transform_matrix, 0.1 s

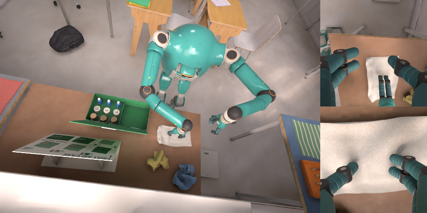R 543 0 24, -1 -1 -100, -6 100 -1, 50, tips 0 -34 146, 12 33 146, -12 33 147. L 494 206 179, 0 0 -100, 100 0 0, 46, tips 0 32 145, 12 -31 147, -12 -31 146. Base. Camera 846 -265 1028, -45 12 -89, -11 98 18
right matrix: -0.998 -0.056 -0.011 0.543 -0.056 0.998 -0.010 0.000 0.012 -0.010 -1.000 0.024; gripper: 0.050; thumb: 0.000 -0.034 0.146; index: 0.012 0.033 0.146; middle: -0.012 0.033 0.147
left matrix: 0.000 1.000 -0.004 0.494 1.000 0.000 0.004 0.206 0.004 -0.004 -1.000 0.179; gripper: 0.046; thumb: 0.000 0.032 0.145; index: 0.012 -0.031 0.147; middle: -0.012 -0.031 0.146
base: 0.000 0.000 0.000

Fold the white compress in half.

right matrix: -0.998 -0.056 -0.011 0.543 -0.056 0.998 -0.010 0.000 0.012 -0.009 -1.000 0.020
